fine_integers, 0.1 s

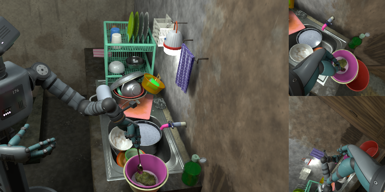R 393 -83 1196, -9 100 4, 99 9 -10, 96, tips 15 -12 123, 21 106 124, 4 106 125, -13 107 122, -28 104 102. L 592 242 1006, 62 -35 -71, -1 -90 44, 0, tips 16 -42 124, 17 -55 125, 6 -45 63, -10 -43 56, -22 -42 51. Camera 1038 -498 1875, -41 71 -57, 83 55 8
39277,-8344,119632,-11641,-11466,-10816,9600,1492,-1201,12307,2112,10562,12425,393,10631,12533,-1256,10666,12163,-2816,10434,10224,59210,24157,100645,25555,1952,8824,0,1598,-4208,12389,1707,-5477,12495,639,-4506,6282,-997,-4320,5568,-2197,-4221,5080

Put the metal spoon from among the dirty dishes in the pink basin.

39269,-8352,119639,-11635,-11477,-10820,9600,1492,-1200,12307,2113,10562,12425,393,10631,12533,-1256,10666,12164,-2816,10434,10224,59850,23751,97388,25554,1958,8848,0,1691,-5081,12075,1805,-4524,12131,636,-4510,6278,-1009,-4347,5556,-2161,-4221,5075
